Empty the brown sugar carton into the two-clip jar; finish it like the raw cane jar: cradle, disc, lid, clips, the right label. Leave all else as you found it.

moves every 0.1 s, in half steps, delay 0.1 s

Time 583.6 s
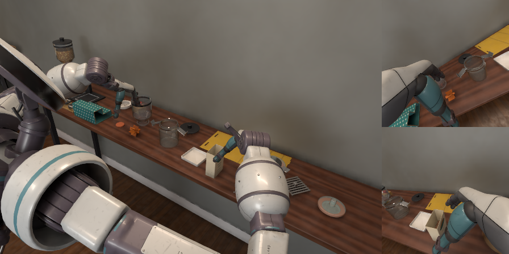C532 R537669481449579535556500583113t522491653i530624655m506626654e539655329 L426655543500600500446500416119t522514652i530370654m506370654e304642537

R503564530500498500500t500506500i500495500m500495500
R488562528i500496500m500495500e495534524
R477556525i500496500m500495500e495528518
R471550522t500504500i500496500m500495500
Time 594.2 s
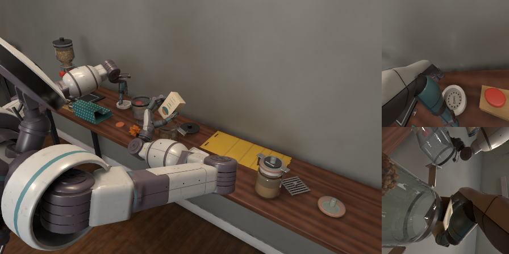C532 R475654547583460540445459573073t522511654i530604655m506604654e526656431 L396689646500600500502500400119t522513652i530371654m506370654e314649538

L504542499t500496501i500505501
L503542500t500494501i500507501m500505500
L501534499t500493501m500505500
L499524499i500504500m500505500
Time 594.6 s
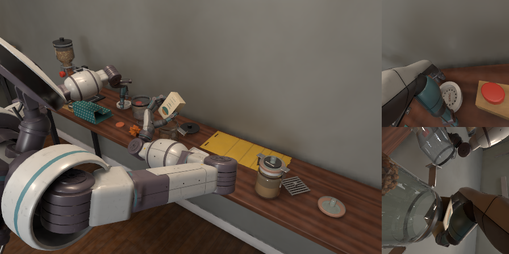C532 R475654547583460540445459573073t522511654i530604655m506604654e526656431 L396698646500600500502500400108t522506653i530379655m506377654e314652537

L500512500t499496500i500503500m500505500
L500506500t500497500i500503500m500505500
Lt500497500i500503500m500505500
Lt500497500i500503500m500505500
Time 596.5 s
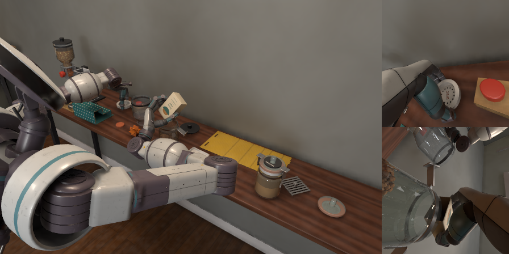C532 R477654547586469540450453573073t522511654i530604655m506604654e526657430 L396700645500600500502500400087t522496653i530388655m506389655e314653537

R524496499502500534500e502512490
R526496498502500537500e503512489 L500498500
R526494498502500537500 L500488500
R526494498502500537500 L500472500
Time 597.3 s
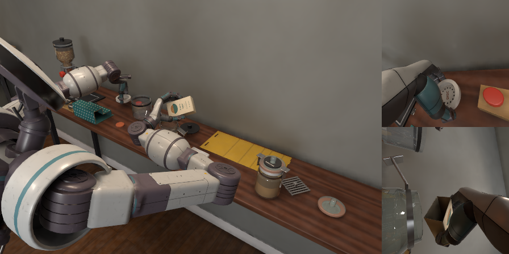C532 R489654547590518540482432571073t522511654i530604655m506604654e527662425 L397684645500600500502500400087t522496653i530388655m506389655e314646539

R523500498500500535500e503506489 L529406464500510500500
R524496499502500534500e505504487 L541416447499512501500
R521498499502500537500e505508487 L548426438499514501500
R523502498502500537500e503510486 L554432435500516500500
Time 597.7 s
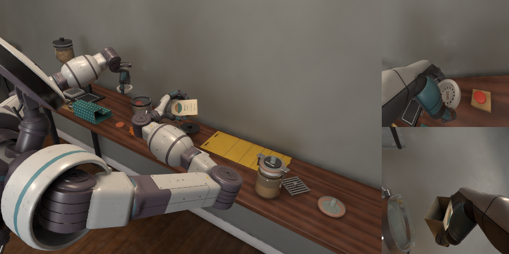C532 R493655546581542540502430571073t522511654i530604655m506604654e528664422 L405665634500600501493501400087t522496653i530388655m506389655e313641540

R524500499502500537500e505508485 L556438431499518499500
R524498499502500537500e505508485 L559448425497520500500
R523498498502500537500e505508485 L563462421497520500500
R526498498503500535500e506508483 L567474420499520501500
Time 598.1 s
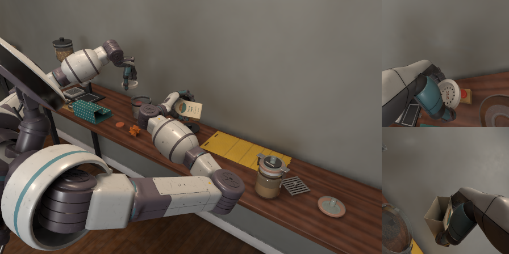C532 R498656546569560540519431570073t522511654i530604655m506604654e528666420 L416655621500600501481501402087t522496653i530388655m506389655e314638541

R527496499503500535500e506506483 L569488416499520501500
R527494499502500537500 L570496414499522499500
R528492498502500537500 L567498414499522499500
R528494498502500537500 L567502414497522500500e525506504
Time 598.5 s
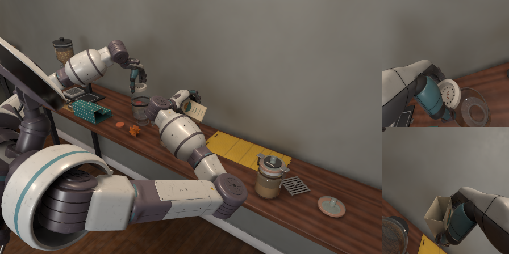C532 R503656546547578541540440569073t522511654i530604655m506604654e530668415 L432652600500600501464501407087t522496653i530388655m506389655e319640541

R530492499502500537500 L570502414497520500500e532504505
R530494499502500537500 L569500416497520500500e535504505
R530496499503500535500 L570500414497522500500e540506504
R530492494502500534500 L569500416500522500500e542506504
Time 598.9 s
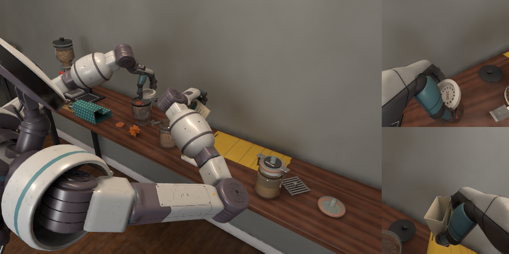C532 R508655546526587542553450569073t522511654i530604655m506604654e531668413 L445652583500600500451500413087t522496653i530388655m506389655e325640542

R533482471501496533500 L567504414500522500500e544510503
R536476444501494533500 L566510416499520499500e545512501
R538492420499492531500 L566518416499520499500e547514500
R538520409498490530500 L565528417499520501500e548518499
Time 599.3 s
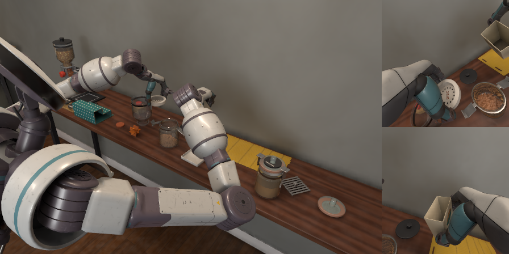C532 R515652535500590543562467571073t522511654i530604655m506604654e536669399 L462654562500600501436501423087t522496653i530388655m506389655e337643543

R539536405498488530500 L560534427499518501500e544520497
R538542406498488530500 L554534435499516499500
R538544406496490528500 L538528453499512499500
R538542406496490528500e509488370 L522518471500508500500
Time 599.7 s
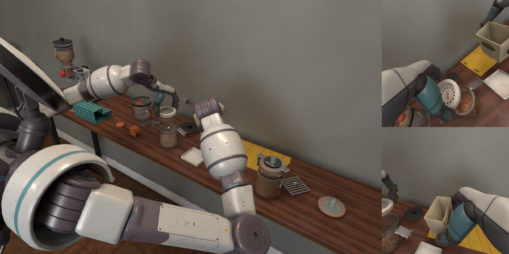C532 R521659517480589541562479576073t522511654i530604655m506604654e539670378 L473661549500600500428500431087t522496653i530388655m506389655e344646542

R537542408496488528500e505478369 L510510485
R537546408498488527500 L506506492499502499500
R533560419498490527500
R527574433498492524500 Lt501489501
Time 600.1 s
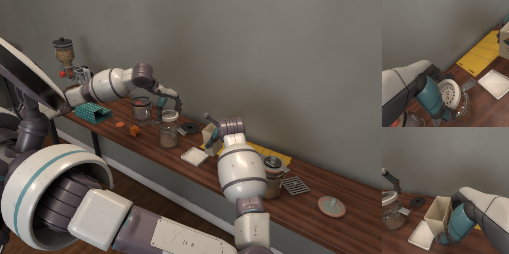C532 R529670495457583536558494581073t522511654i530604655m506604654e539666345 L475663546501600500426500433087t522496653i530388655m506389655e347648542

R518584461498494516500 L499500501
R508584485498496507500
R501566499498498504500
R499542501
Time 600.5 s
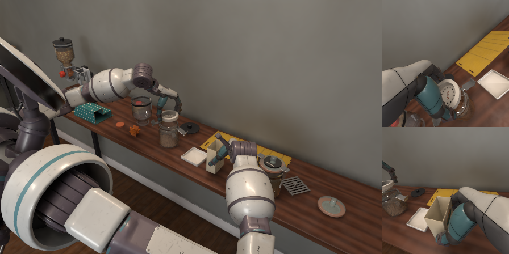C532 R531686490449579534555500583073t521511654i530604655m506604654e536668337 L475663546501600500426500433087t522496653i530389655m506389655e347648542

R500522500
R500512497
Rt501511499
hold
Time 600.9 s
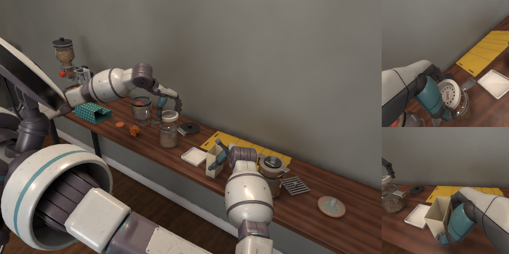C532 R531690490449579534555500583073t522511654i530604655m506604654e536669336 L475663546501600500426500433087t522496653i530389655m506389655e347648542

hold
hold
L499512499
L499522496
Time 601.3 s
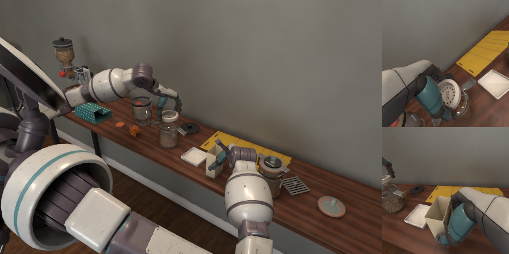C532 R531690490449579534555500583073t522511653i530604655m506604654e536669336 L475664546501600500426500433087t522496653i530389655m506389655e346649542

L499526499
L500524500
L499520499
L499514499
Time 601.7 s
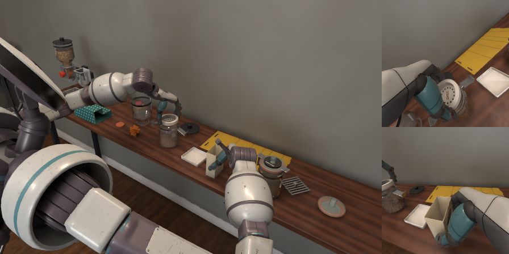C532 R531690490449579534555500583073t522511653i530604655m506604654e536669336 L475669546500600500426500433087t522496653i530389655m506389655e345652541

L500508500
hold
L500502500
hold
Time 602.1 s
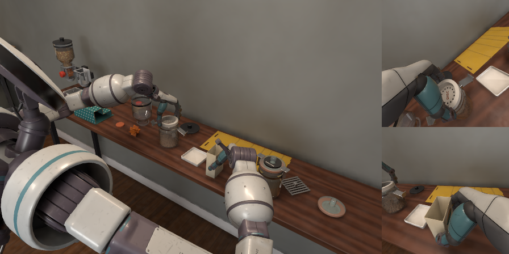C532 R531690490449579534555500583073t522511653i530604655m506604654e536669336 L475670546500600500426500433087t522496653i530389655m506389655e345652541

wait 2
Rt500506500i500497500m500498500 L500500500t500494500i500504500m500502500
R500498500t499500500i500499500m500499500 L500502500t501500500i500501500m500501500
Rt500499500i500501500m500501500 L500504500t500501500i500499500m500499500
R503498500
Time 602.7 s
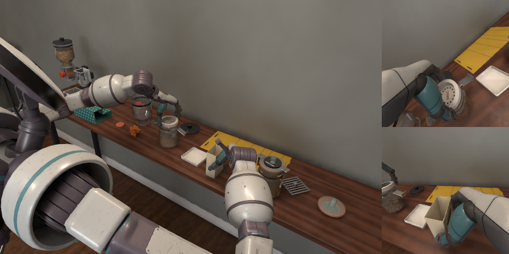C532 R531689490449579534555500583075t521509653i530604655m506604655e536669336 L475671546501600500426500433089t522498653i530388654m506389655e345653541

R503498500t501500500i500501500m500501500 L500502500t499500500i500499500m500498500
R501496499t500499500i500502500m500502500 L500500500t500501500i500498500m500498500
Rt500495500i500505500m500506500 L500486500t500505500i500494500m500495500
R503496497t500492500i500509500m500508500 L500468500t500508500i500492500m500491500
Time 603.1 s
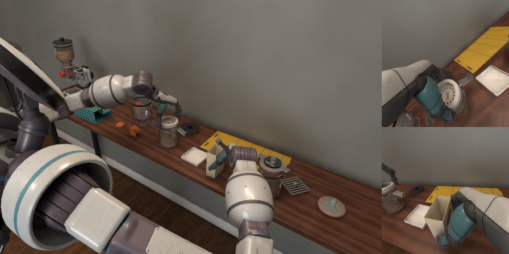C532 R531689490449579534555500583078t522508653i530607655m506607654e536669336 L474671546500600500426500433092t522499653i530386655m506387655e345652541

R510486493t500491500i500510500m500510500 L500456500t500510500i500490500m500489500e510470507
R517472489t500490500i500510500m500510500 L500452500t500506500
R523458484t500491500i500510500m500510500 L500458500
R527450482t500494500i500506500 L501470499
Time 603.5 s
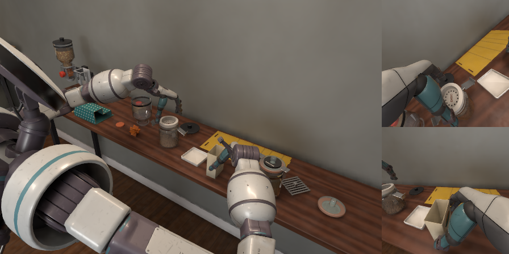C532 R534685488449579534555500583103t522496653i530620655m506619655e537665335 L474661546501600500426500433114t522510653i530374655m506375655e347647542

R532440481 L500484500
R532436478 L500492500
R529436481e510464493 L500496500
R526442484e510468496
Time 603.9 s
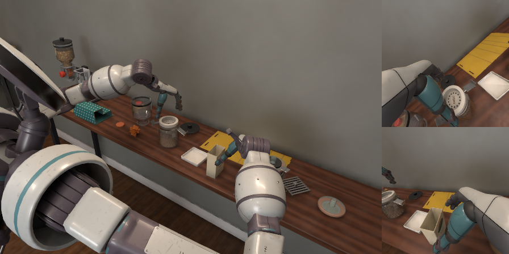C532 R539673484449579534555500583112t522492653i530624655m506624655e538660333 L475658546500600500426500433114t522509653i530374655m506375655e347646542

R517458489
R510474493
R507486496
R504492499
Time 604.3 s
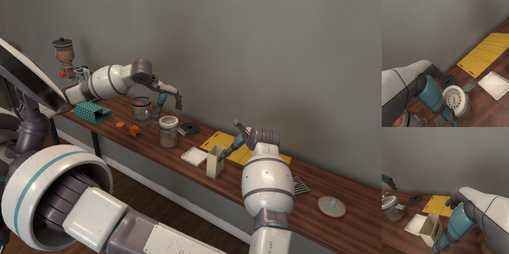C532 R544663481449579534555500583112t522492653i530624655m506624655e540655332 L475658546500600500426500433114t522509653i530374655m506375655e348646542

hold
hold
R500500500
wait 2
Rt500499500i499501500m500493500
Rt500498500i496503499m500466492
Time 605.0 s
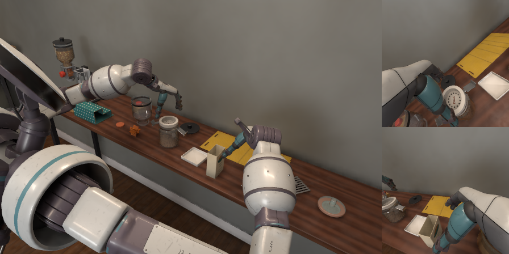C532 R544663481449579534555500583112t522491653i530625655m506622655e540655332 L475658546500600500426500433114t522509653i530374655m506375655e348646542

Rt500496499i494504498m501439466
Rt500496499i494504498m502444448
Ri497503499m499469455
Rm500491478
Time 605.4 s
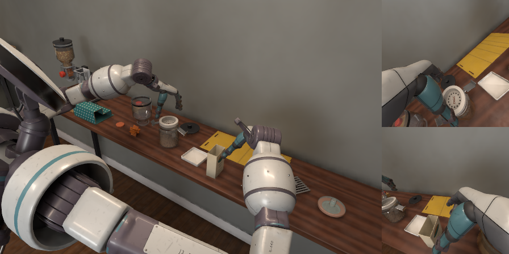C532 R544663481449579534555500583085t521487652i524629653m507556605e540655332 L475658546500600500426500433114t522509653i530374655m506375655e348646542

Ri498500500m501497491
Rm501500493
hold
Li499500500m500507500
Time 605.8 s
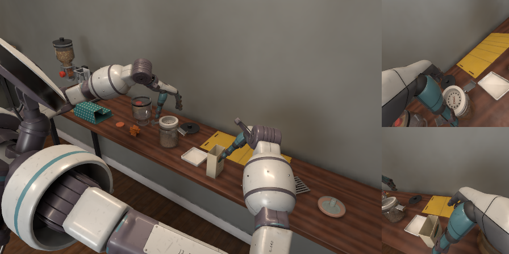C532 R544663481449579534555500583085t521486652i522629653m508554593e540655332 L475658546500600500426500433114t522509653i530374655m506375655e348646542

Lt500502499i496498499m500535492
Lt500503499i494497499m501562467
Lt499504499i493497499m502557448
Li497498499m499530456
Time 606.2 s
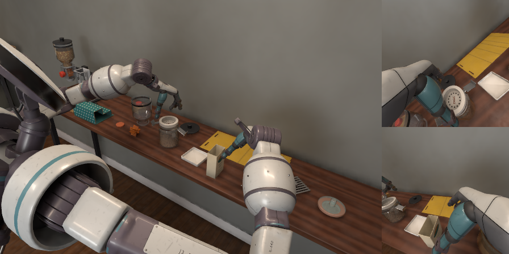C532 R544663481449579534555500583085t521486652i522629653m508554593e540655332 L475658546500600500426500433088t522512652i525372654m507437622e348646542

Li497499499m500507475
Lt500501500m501502493
Lm501501493
hold
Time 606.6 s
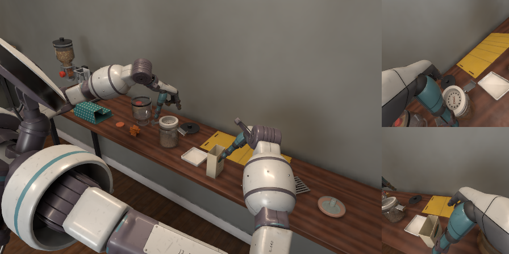C532 R544663481449579534555500583085t521486652i522629653m508554593e540655332 L475658546500600500426500433084t521514652i522375654m508445597e348646542

R503492497t500507501i500497501 L493496504500498500500t500497501i499503500
R511474495497502500500t500510501i500494502 L477492514500494500500t500494501i499507500
R526454489494504497500t500512501i500491502 L455488526500488500500t500491502i499508500
R544440483492508494500t500511500i500490501 L434488538500480500500t500490501i500508499e445486503
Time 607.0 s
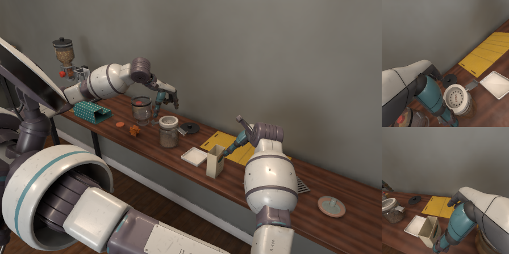C532 R547658480450580533557501582072t522497653i522623655m508554593e541653333 L470656549501600500429500429073t521508653i521384655m508445593e344646542

R563444473489512491500t500511500i500490500 L419488546500476500500t500489500i500508499
R580462465486516488500t500511500i500490499 L411490548500476500500t500490500i500509500
R592482460485518487500t500511500i500490500 L409494550499474501500t500491500i500510496
R594492460485518487500t500511500i500490500 L411494551500474503500t500491500i501510490
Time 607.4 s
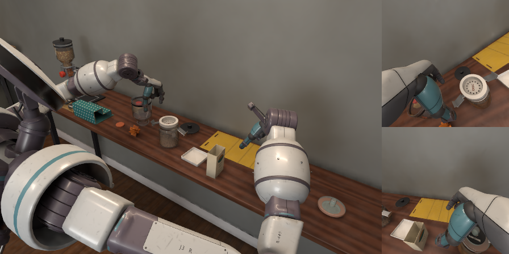C532 R561649474458585531564503577053t522509653i522610655m508554593e542648334 L453654558501600500442501419056t522496654i521393655m508445593e332644542

R594498460483518488500t500509500i500490500 L412496550500474503500t500491496i500505492e432488492
R596500462482518487500t500503500i500490500 L411496551501474501500t501491491i501503492e430486490
R596500462483518485500t500502500i500496500 L411496551500474500500t502491486i501502494e432488487
R594500460483518485500t500499500i500499500 L409498550499474501500t501495499i501505498m500500499e437490486
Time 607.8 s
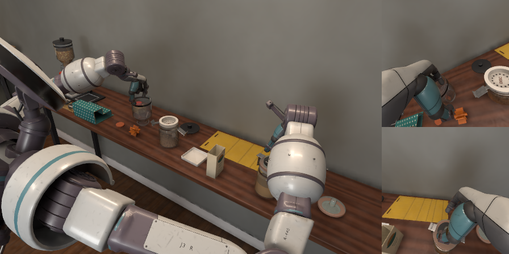C532 R585649464471593525576506565038t522518653i522597655m508554593e543643335 L431653570501600500461501408037t523482645i523403642m508445593e313642540

R594504460483518485500t500508499i500492499m500500498 L409502550500474503500t499503504i500501499m500501500e438490484
R594512463483518485500t500501500i500498500m501500500 L411508551501474501500t500500498
R590528464485518487500t500504500i500495500m501500500 L417524549500476500500t500496495i500502500
R584548467485518487500t500498500i500503500m500500501 L427550542500480500500t500489494i501507499m500500497
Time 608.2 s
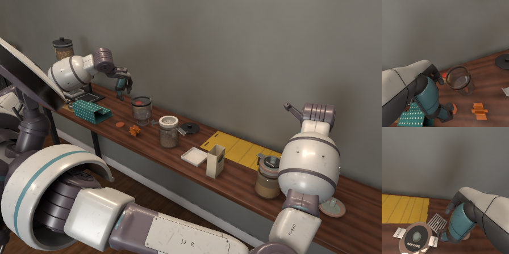C532 R606651455483597517584505554032t522521653i522594655m509554592e545642338 L412656581501600500480500402034t523480643i523405641m508446593e299641535

R576564470485516487500 L444572531501484501500t499501497i500499499m500499500
R570574472486514488500 L464590520501488501500t500502500i500498500e464520479
R569580474488512490500 L481600512t500499500i500501499m500500498e472522482
R569582474488512490500 L487604507500496500500t501501498i500498500m500500501e478530482
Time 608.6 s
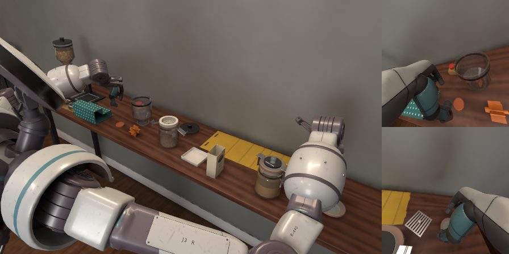C532 R623666448491599509590504544035t522520653i522596654m509554593e544645339 L403674586500600500489500401032t523478642i524407641m508445592e290645531

R564580475489512488500 L490600504e482530484
R560574476490512490500 L491592505500498500500e488526487
R550562480492510491500 L493576504e493522490
R536546485493506493500 L496554501e495516491
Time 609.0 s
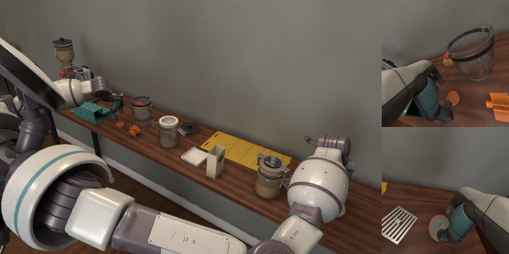C532 R636681443497600502593502536035t522520653i522596654m509554593e544649342 L401694587500600500491500400034t524479639i523404641m508445593e287651528

R521530491496504496500 L497532500
R511516497497502497500 L497516500500498500500
R504508499 L499508501
hold
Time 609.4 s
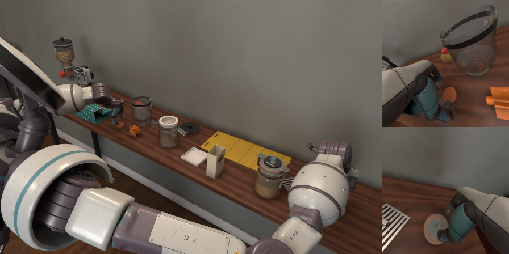C532 R639685442499600500594501534035t522520653i522596654m509554593e544650343 L400699588500600500492500400034t524479639i523404641m508445593e287653527

hold
hold
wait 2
L501504499
L501508499
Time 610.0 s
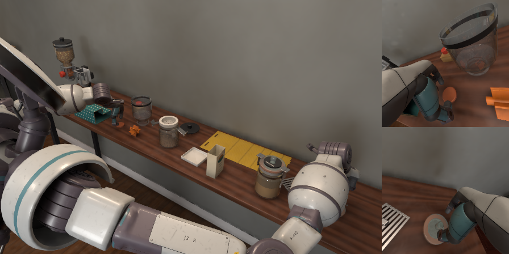C532 R639686441500600500594500534035t522520653i522596654m509554593e544650343 L401699588500600500491500400034t524479639i523404641m508445593e287653527

L503510500
L503510500
L501512499
L500512500
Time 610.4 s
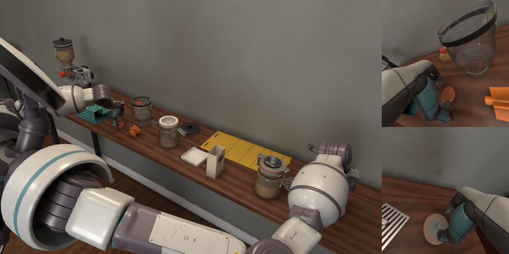C532 R639686441500600500594500534035t522520653i522596654m509554593e544650343 L401701588500600500491500400034t524479639i523404641m508445593e287654527

L500512500
L500512500
L499512499
L500510500
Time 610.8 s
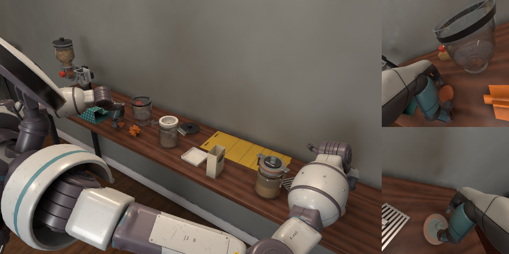C532 R639686441500600500594500534035t522520653i522596654m509554593e544650343 L401703588500600500491500400034t524479639i523404641m508445593e287655527

L500510500
L500512500
L500500500
Lt499500500
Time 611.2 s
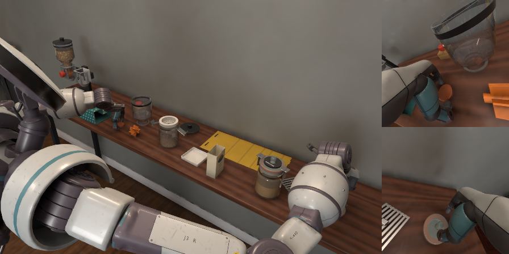C532 R639685441500600500594500534035t522520653i522596654m509554593e544650343 L401705587500600500492500400034t524479639i523404640m508445593e287656526

hold
hold
hold
hold
L500506500t501498496i501502496
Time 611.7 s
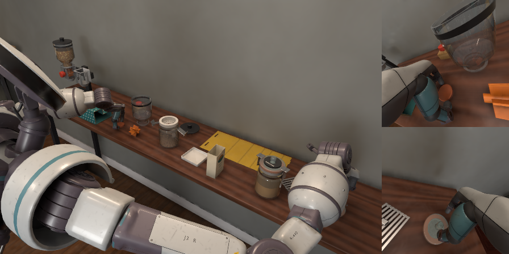C532 R639686441500600500594500534035t522520653i522596654m509554593e544650343 L401705587500600500491500400034t523479639i523404641m508445593e287656526

L500510500t501495494i501505494
L500512500
L500510500t500496498i500504498
L500510500t500502503i500500501
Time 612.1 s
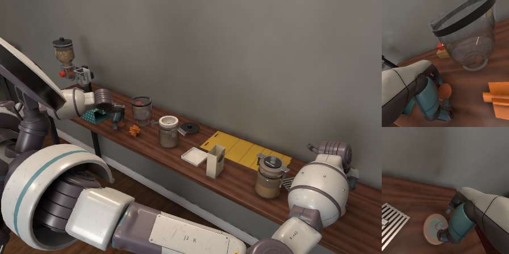C532 R639685441500600500594500534035t522520653i522596654m509554593e544650343 L401706588500600500491500400028t524475633i525409635m508445593e287656526

L500512500t500500503i500502501m500500498
Lt500497502i500503500m500501496
hold
Lt501496498i501505499m500500496
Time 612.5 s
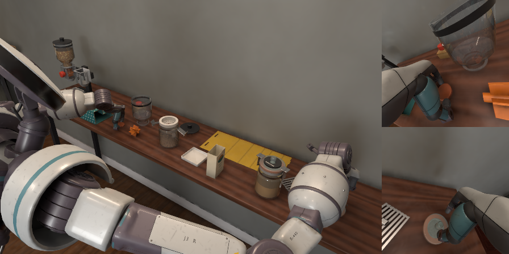C532 R639685441500600500594500534035t522520653i522596654m509554593e544650343 L401706588500600500491500400027t523475635i525409635m508446590e287656526

Lm501500496
hold
Lt501495498i501505499m500500496
hold
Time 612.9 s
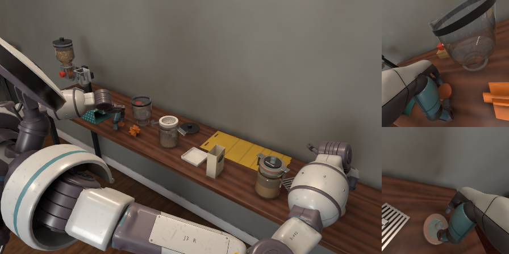C532 R639685441500600500594500534035t522520653i522596654m509554593e544650343 L401707588500600500491500400026t524475633i525410634m509446585e287656526

Lm500500496
hold
L499504499i500505500m500500497
L499496499
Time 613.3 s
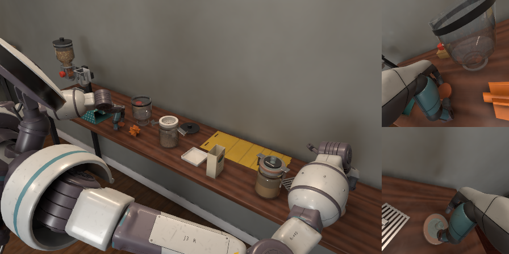C532 R639685441500600500594500534035t522520653i522596654m509554593e544650343 L401707588500600500491500400026t525474633i525409634m509446581e287656526

L499484499m500499498
L499468499500500500500
L499442496
L496418493e497470508
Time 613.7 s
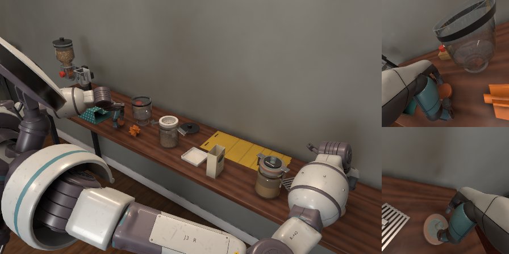C532 R639686441500600500594500534035t522520653i522596654m509554593e544650343 L401700587500600500491500400026t525474633i525409635m509445579e287654526

L496404490e498464510
L500400489499502501500e507464513
L507396490
L513396493500504500500
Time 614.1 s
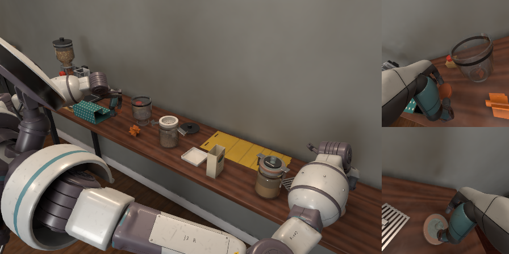C532 R639685441500600500594500534035t522520653i522596654m509554593e544650343 L401678585500600500490500400026t525474633i525409635m509445579e288647529

L522400488500506500500
L532406484499510501500e536472524
L550422475499514501500e550476527
L570442464500520500500e557488526
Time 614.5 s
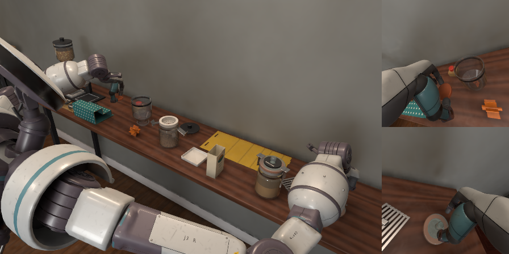C532 R639685441500600500594500534035t522520653i522596654m509554593e544650343 L408658581500600500483500401026t525474633i525409635m509445579e296642534

L585468459500524500500e564498524
L590488456500526500500e564504522
L592500452500526500500e567508519
L592502452500526500500e569506517
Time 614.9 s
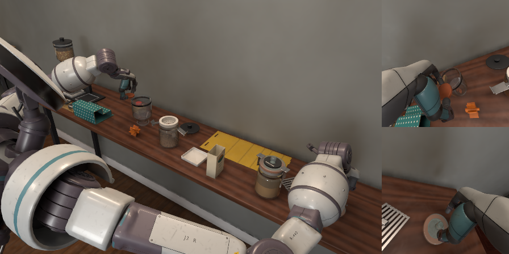C532 R639686441500600500594500534035t522520653i522596654m509554593e544650343 L427653571500600500465500406026t525474633i525409635m509445579e310642539

L592506452499526499500
L592510452499526499500
L590518453500526500500
L589524454500526500500e563514506
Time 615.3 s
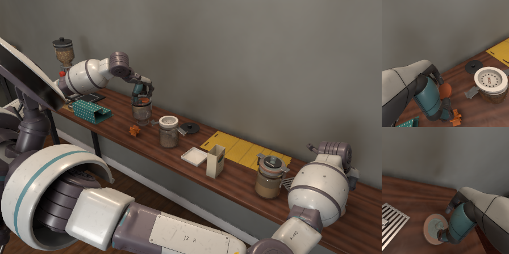C532 R639685441500600500594500534035t522520653i522596654m509554593e544650343 L447656560499600500447500415026t525474633i525409635m509445579e326645542

L589528454500526497500t499496499i501507498m500499499e561514503
L586530454500524497500e561518500
L576532458499522499500e558520497
L566530465500520500500e548518496
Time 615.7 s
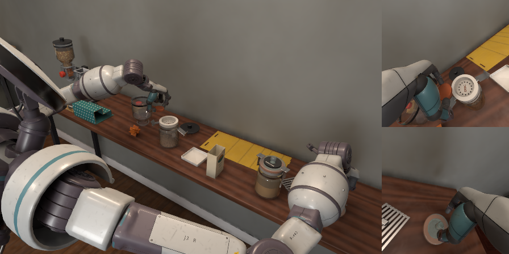C532 R639685441500600500594500534035t522520653i522596654m509554593e544650343 L464661552499600500434500425027t524474633i525409635m509444578e337647542

L549524476501514499500e533514497
L530516485500508497500
L514510492499504499500
L506506495
